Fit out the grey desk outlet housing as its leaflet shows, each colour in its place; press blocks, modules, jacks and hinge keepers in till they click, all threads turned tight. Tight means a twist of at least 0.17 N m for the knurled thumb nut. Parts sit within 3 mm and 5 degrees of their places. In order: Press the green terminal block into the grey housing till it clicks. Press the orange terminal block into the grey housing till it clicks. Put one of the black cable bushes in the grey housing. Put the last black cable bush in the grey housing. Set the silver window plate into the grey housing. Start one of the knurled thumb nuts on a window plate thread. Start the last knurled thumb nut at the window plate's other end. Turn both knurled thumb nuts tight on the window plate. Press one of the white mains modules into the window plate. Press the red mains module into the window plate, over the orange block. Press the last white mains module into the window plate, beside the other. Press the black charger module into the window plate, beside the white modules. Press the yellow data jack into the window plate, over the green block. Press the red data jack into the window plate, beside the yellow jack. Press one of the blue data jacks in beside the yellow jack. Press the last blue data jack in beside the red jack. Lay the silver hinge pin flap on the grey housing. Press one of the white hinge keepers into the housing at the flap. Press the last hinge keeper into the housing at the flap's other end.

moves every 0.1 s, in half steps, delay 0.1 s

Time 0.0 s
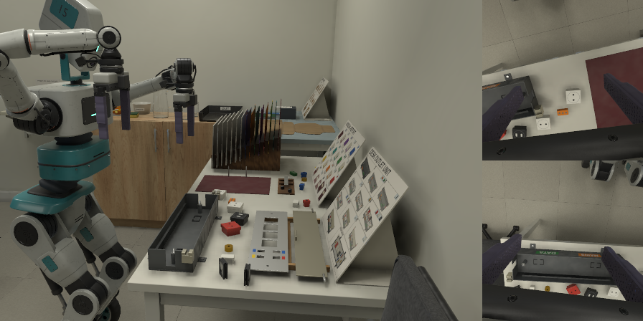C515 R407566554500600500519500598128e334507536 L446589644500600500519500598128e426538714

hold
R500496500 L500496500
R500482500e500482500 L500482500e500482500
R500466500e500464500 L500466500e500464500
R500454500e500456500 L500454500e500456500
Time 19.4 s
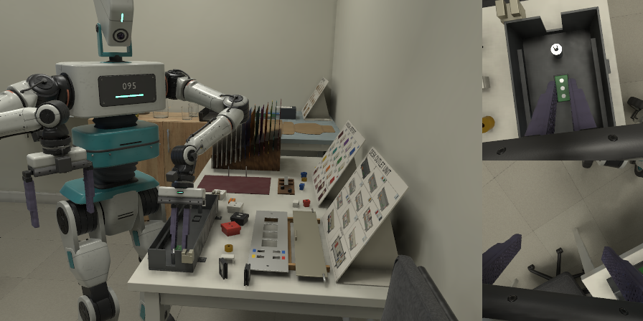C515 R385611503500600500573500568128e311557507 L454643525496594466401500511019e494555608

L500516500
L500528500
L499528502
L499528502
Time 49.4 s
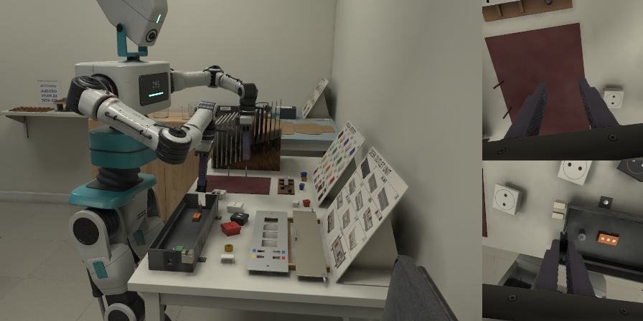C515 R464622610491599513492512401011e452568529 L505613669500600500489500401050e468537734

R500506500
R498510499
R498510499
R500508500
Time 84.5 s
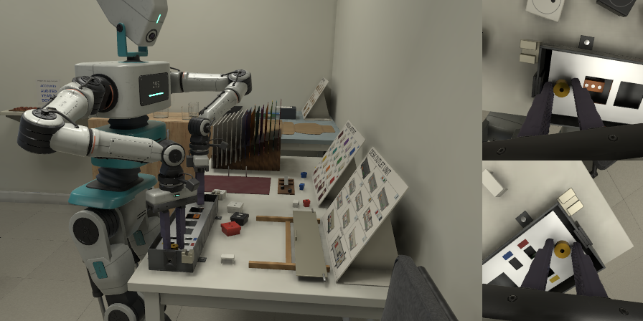C515 R453636511500600500429500429030e388549480 L463636601500600499528499404030e498537661

R500500500500390500500 L500500500502410501500
R500500500500390500500 L500500500500410500500
R500500500500392500500 L499502502500410500500
R500500500500392500500 L500502500500410500500e499514502
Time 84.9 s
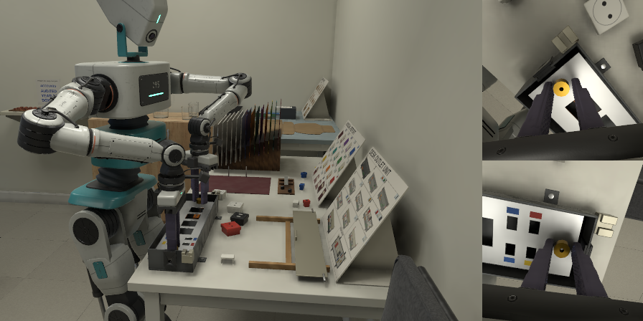C515 R453636511500600500505500400030e388549480 L463636602500600499583500445030e498540662

R500500500500392500500e501492498 L500500500500408500500
R500500500500392500500 L500498500502408501500
R500500500500390500500 L500500500502410501500
R500500500500390500500 L502502501500410500500
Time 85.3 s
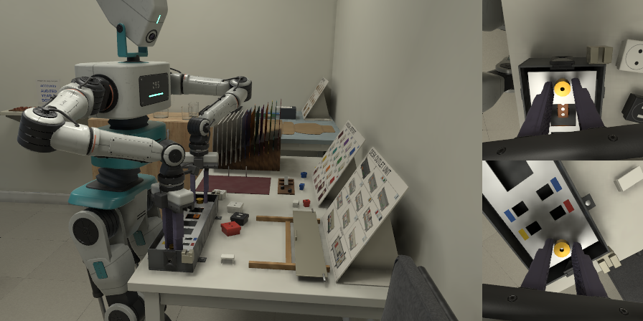C515 R453636511500600500576500435030e388548479 L463636602500600500599500511030e498544663

R500500500500392500500 L500500500500408500500e499514506
R500500500500392500500 L500500500500408500500
R500500500500392500500 L498500499500410500500
R500500500500392500500 L500500500500410500500
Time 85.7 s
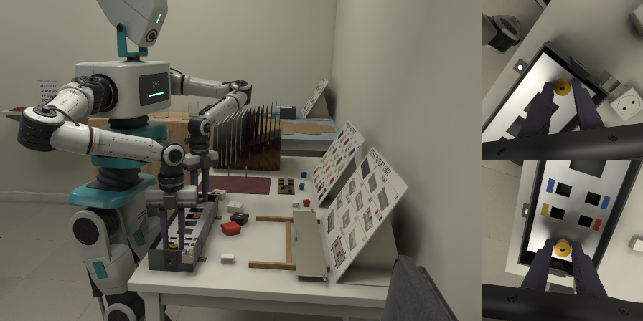C515 R453636511500600500599500513030e388548479 L463636602500600500569500572030e498547665

R500500500500390500500 L500500500500410500500e498514504
R500500500500390500500e503494499 L500500500500410500500
R500500500498392499500 L500500500500410500500
R500500500498392499500 L500500500500408500500
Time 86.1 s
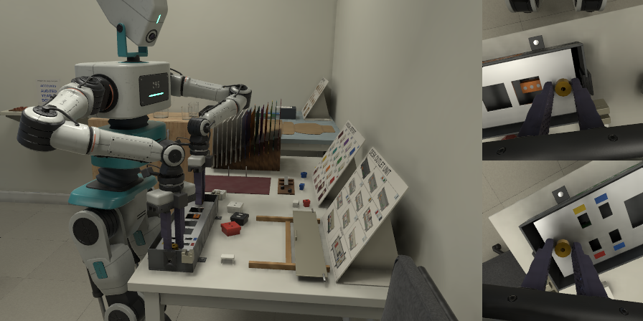C515 R453636511500600501557499582030e388547479 L463636601500600500507500600030e497551666

R500500500499408502500 L500500500500422500500
R500500500500440500500 L500502500500446500500
R500500500500470500484 L500500500500470500484
R498500499500488500500
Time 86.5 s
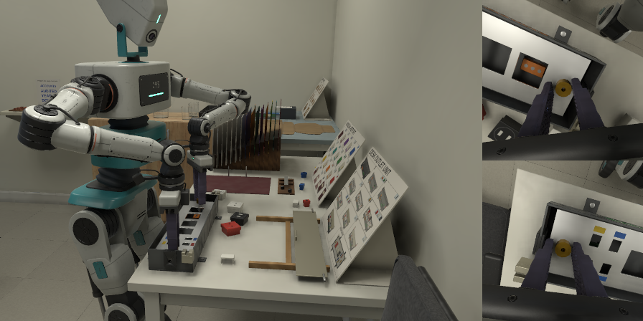C515 R453636511500600500495500600030e388547479 L463636602500600500452500588030e496556668

hold
hold
hold
hold
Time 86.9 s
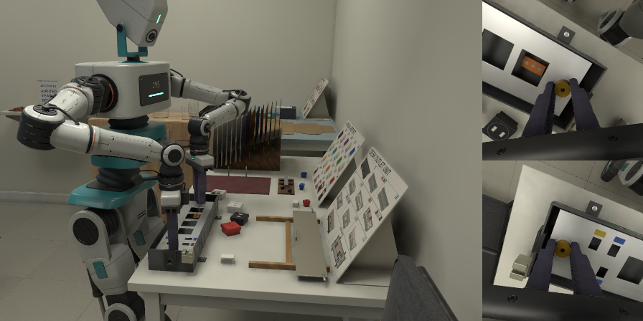C515 R453636511500600500489500599024e388547479 L463636602500600501448499586023e496556668

R501500498500524500500 L501500498500524500500
R501500498500566500500 L501500498500564500500e504482495
R501500498500594500500 L501500498498592499500
R501500498500602500500 L501500498498602499500e504472491
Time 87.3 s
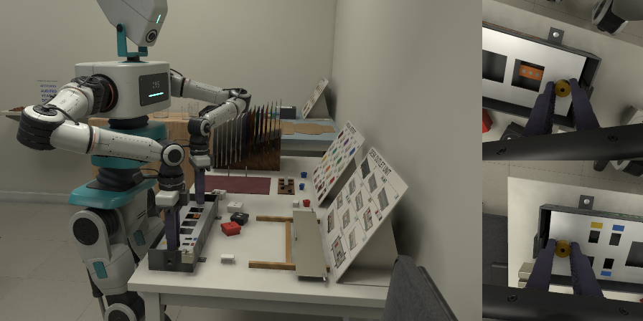C515 R453636511501600500531499595024e388547479 L463636602500600500487500599023e497554667

R501500498500602500500 L501500498500604500500
R501500498500602500500e504494500 L502500496500604500500
R501500498500602500500 L502500496498604499500
R501500498502602501500 L502500496498602499500
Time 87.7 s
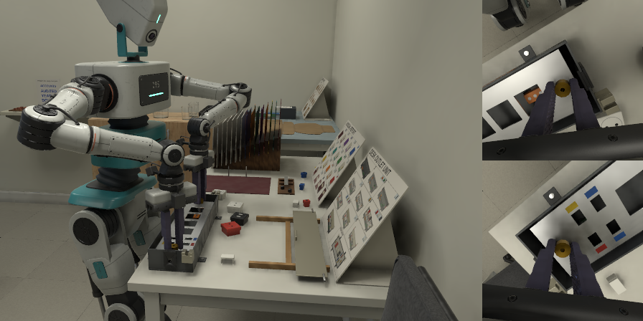C515 R453636512500600500584500554024e388547479 L463636602500600501553500585023e497549665

R501500498502602501500 L502500496500602500500e503474493
R501500498500604500500 L502500496500604500500
R501500498500604500500 L502500496498604499500
R501500498500602500500 L502500496498602499500
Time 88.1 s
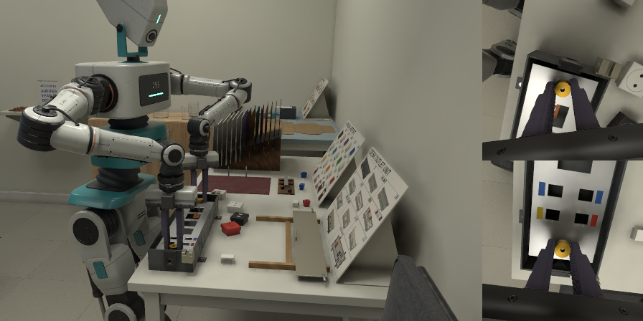C515 R453636512500600500598500479024e388548479 L463636602500600500597500523023e498545663

R501500498500602500500 L502500496498602499500e500476491
R501500498500602500500 L502500496500602500500
R501500498500602500500 L502500496500604500500
R501500498500602500500 L502500496497604501500
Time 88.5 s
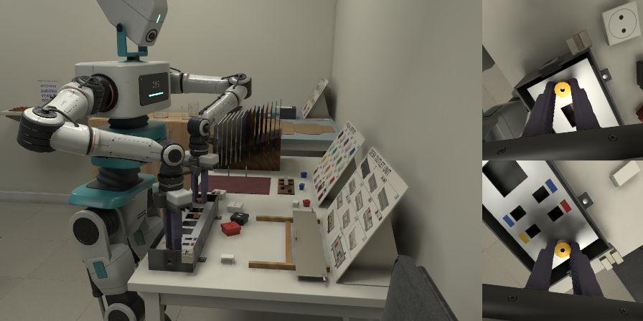C515 R453636511500600500555500416024e388548480 L463636602500600500585500448023e498540662

R501500498500602500500 L502500496497602501500
R501500498500604500500 L502500496498602499500e500480496
R501500498500604500500e501494498 L501500498498604499500
R501500498501602498500 L501500498500604500500
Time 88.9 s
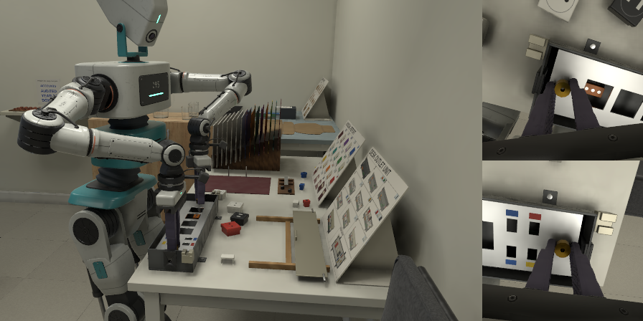C515 R453636511500600500480500402024e388550480 L463636602500600500524500403023e498537661

R501500498501602498500 L501500498500602500500
R501500498500602500500 L501500498498602499500
R501500498500602500500 L501500498498602499500e496482489
R501500498500602500500 L501500498500602500500
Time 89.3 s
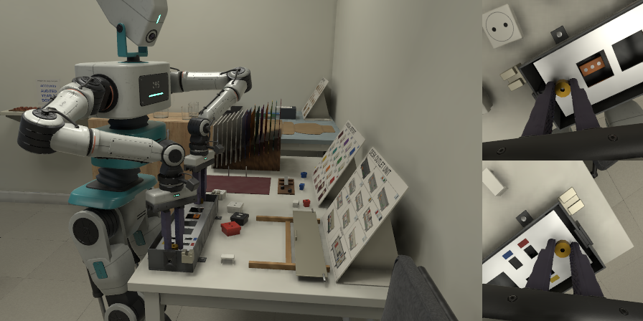C515 R453636511500600500417500444024e388549480 L463636602500600500448500414023e497534659

R501500498500602500500 L501500498500602500500
R501500498501604498500 L501500498499602502500
R501500498501604498500 L501498498499602502500
R501500498500602500500 L501498498498604499500e495484491
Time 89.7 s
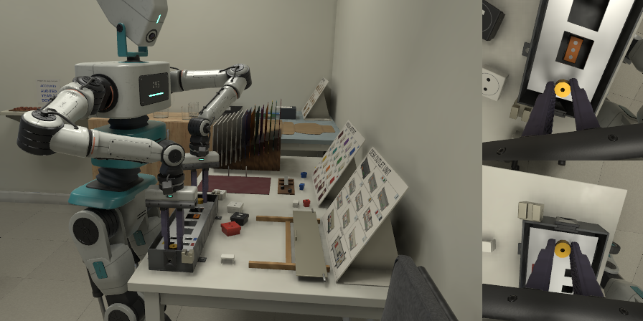C515 R453636511500600500402500519024e387550480 L463636602499600501403500475023e497531657

R501500498500578500500 L501498498498580499500
R501500498500538500500 L501498498499538502500
hold
hold
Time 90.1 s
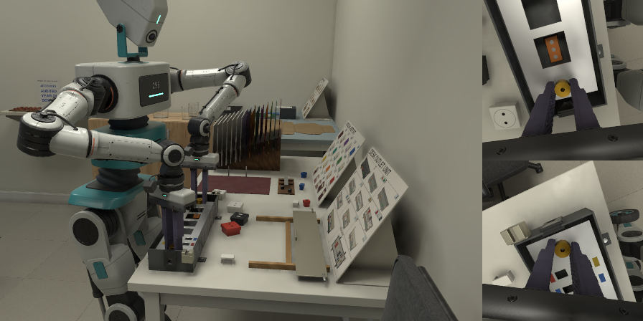C515 R453636511500600500421500561024e387551480 L463636602499600501402499522023e496529656

hold
R501500498500500500510 L501498498500498500510
R501500498500500500506 L501498498500498500506
hold
R501500498500498500500
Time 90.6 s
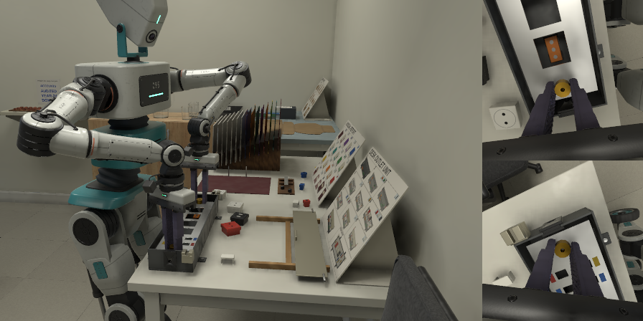C515 R453636511500600500421500562024e387551480 L463636602500600501402500521029e496529656

hold
hold
R499498502500474500500e503492499 L499502502500476500500
R499498502500432500500 L500502500500432500500
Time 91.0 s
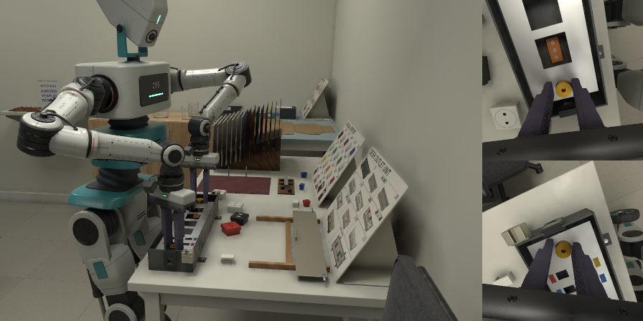C515 R453636511500600500419500559030e387551480 L463636602500600500402499519029e496529656

R500500500500402500500 L500500500500402500500
R500502500500392500500 L500500500500394500500
R500500500500392500500 L498500499500392500500e501508503
R500500500500392500500 L500500500500392500500
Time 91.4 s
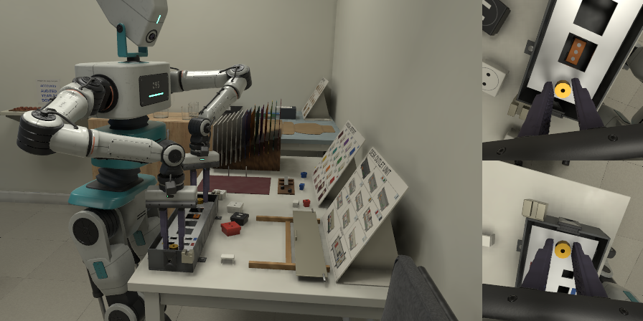C515 R453636511500600500400500490030e387550480 L463636602499600500414499449029e497531658

R500500500498392499500 L500500500500392500500
R502500501498392499500 L500500500500392500500
R499500502500392500500 L500500500500392500500
R500500500500392500500e503492499 L500500500500392500500e502512505
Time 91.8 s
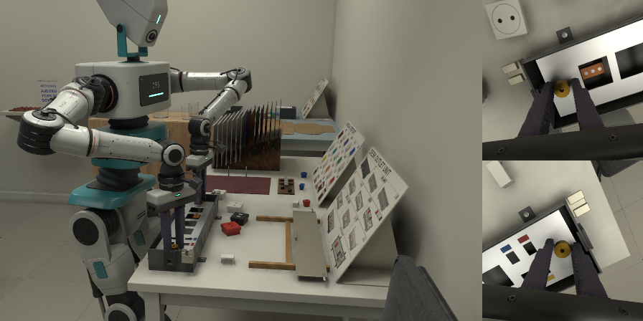C515 R453636511500600500440500420030e387550480 L463636602499600499479499402029e497534659

R500500500500392500500 L500500500500392500500
R500500500500392500500 L500500500502392501500
R500500500500392500500 L500500500502392501500
R500500500500392500500 L500500500500392500500e500514504
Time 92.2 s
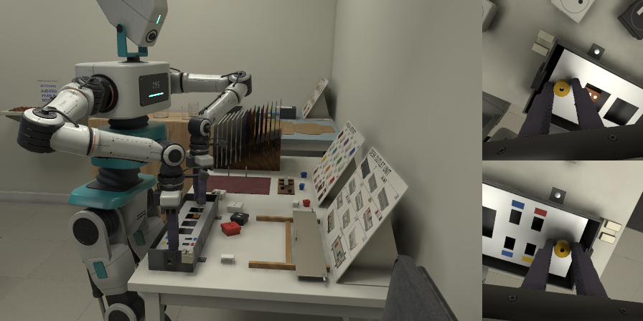C515 R453636511500600500517500402030e388549480 L463636601499600499558500418029e498538661

R500500500500394500500 L500500500500392500500
R500500500500394500500 L500500500500392500500
R500500500500392500500 L500500500502392501500e500516504
R500500500500392500500 L500500500502392501500
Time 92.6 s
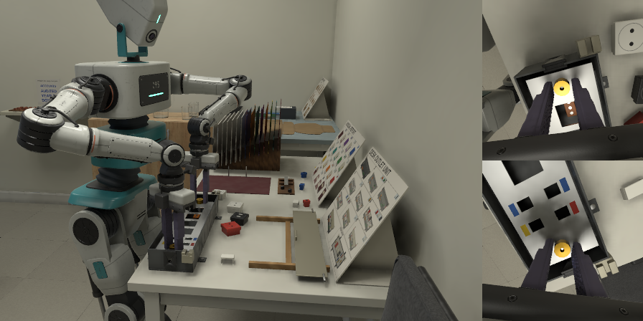C515 R453636511500600500589500454030e388548480 L463636602500600500600500497029e498542663

R500500500500392500500 L500500500500392500500
R500500500498392499500e503492499 L502500501500392500500
R500500500498392499500 L500500500500394500500
R501500498500392500500 L500500500500394500500e498516504
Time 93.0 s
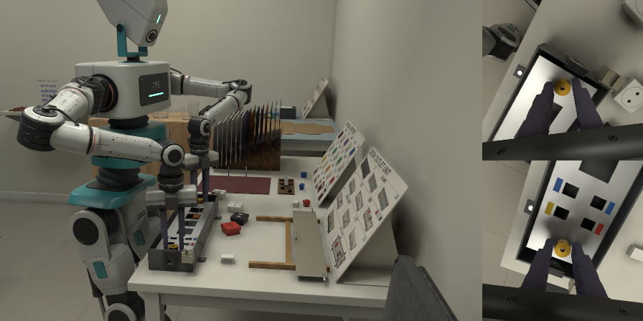C515 R453636511501600500594499534030e388547479 L463636602500600500570500571029e498547665

R500500500499392502500 L498502499500392500500
R500498500500392500500 L500500500500392500500
R500500500500392500500 L499500502500392500500
R500500500498392499500 L500500500500392500500e497522507
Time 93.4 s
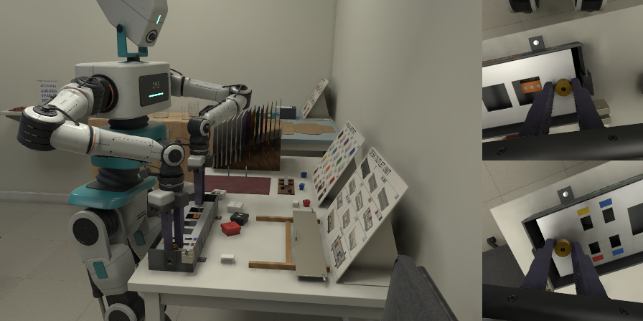C515 R453636511500600501548499588030e388547479 L463636602500600500506500600029e497551666

R500500500498410499500 L500500500500410500500
R500500500500440500500 L500500500500440500500
R498502499499468502484 L500500500500468500485
hold
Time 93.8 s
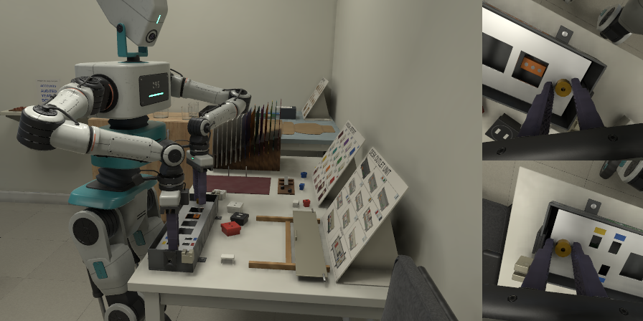C515 R453636511501600500492500600030e388547479 L463636602500600500450500587029e497555667

R500500500
hold
hold
hold
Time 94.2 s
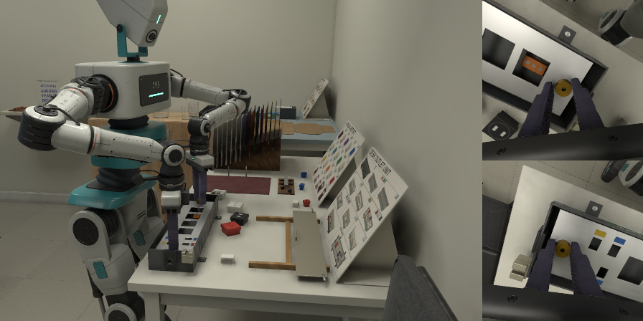C515 R453636511500600500489500599024e388547479 L463636602500600501448500586025e496556667

hold
hold
R501500498500522500500 L501500498500522500500
R501500498500564500500 L501500498500564500500e504480495
R501500498500594500500 L501500498500594500500
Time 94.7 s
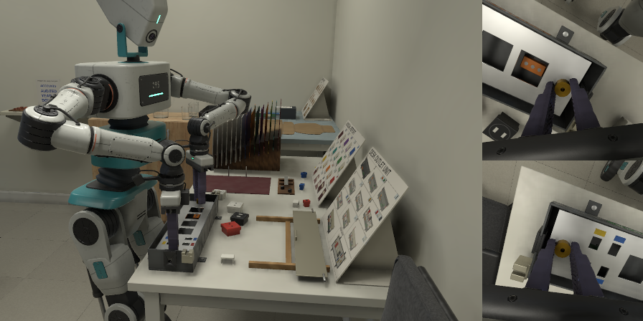C515 R453636511500600500496500600024e388547479 L463636602500600500454500589024e496555667

R501500498500602500500e498498499 L501500498500602500500
R501500498500602500500 L501500498500602500500
R501500498500604500500 L501500498500602500500
R501498498500604500500 L501500498500604500500e503474490
